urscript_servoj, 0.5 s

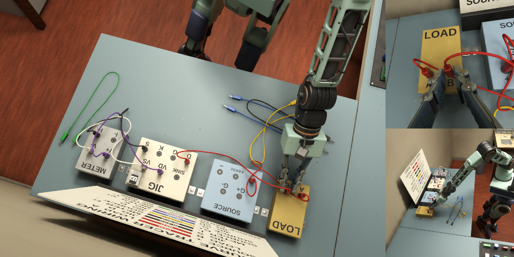R joints -71 51 -24 101 22 -5 10, 488 487 879, 56 31 -77, 49 -87 0, 18. Torso joints 389. Base. Camera 729 342 1772, -23 -18 -95, -58 81 -1
servoj([-1.2428, 0.8987, -0.4180, 1.7562, 0.3770, -0.0833, 0.1829])
rq_move(222)
set_torso([0.389])
set_base([0.000, 0.000, 0.0000])

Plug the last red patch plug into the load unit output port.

servoj([-1.1187, 0.9385, -0.3813, 1.4680, 0.3430, 0.3916, 0.1457])
